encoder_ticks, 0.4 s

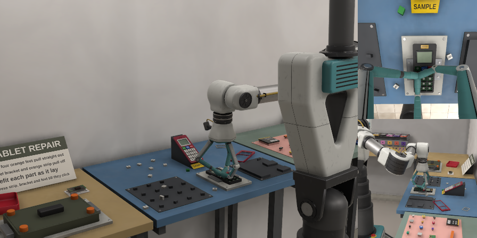R joints 70 41 -87 129 68 -92 -148, 443 -80 -6, 1 0 -100, -57 -82 -1, 0, tips 0 -3 164, 4 4 164, -5 3 165. Torso joints 322. Base. Camera -651 942 608, 76 -59 -26, -62 -79 -1
2849,2510,1057,3511,2824,1006,361,0,0,-3,164,4,4,164,-5,3,165,322,0,0,2048

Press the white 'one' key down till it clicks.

2871,2482,1081,3470,2867,990,442,25,0,-22,168,15,9,167,-14,8,167,322,0,0,2048
